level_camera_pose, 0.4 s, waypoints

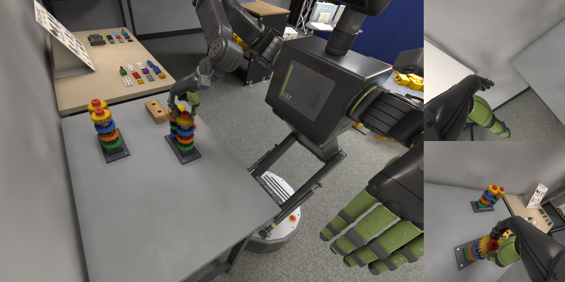R -58 385 493, 0 100 0, -96 0 29, 29, tips 15 25 124, 24 68 125, 7 69 126, -10 41 64, -21 39 57. L 222 256 120, 0 100 1, 85 0 53, 96, tips 15 12 123, 21 -106 124, 4 -106 125, -13 -107 122, -28 -104 102. Base. Camera 565, 5 71 70, 100 -7 0
R486596373500600500404500529029t500500500i500500500m500500500r500500500l500500500 L555564280500600501585500553096t500500500i500500500m500500500r500500500l500500500 B500500500

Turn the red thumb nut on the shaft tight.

R486596373501600500416500445030r500499502l500500502 L555564280500600500585500553096
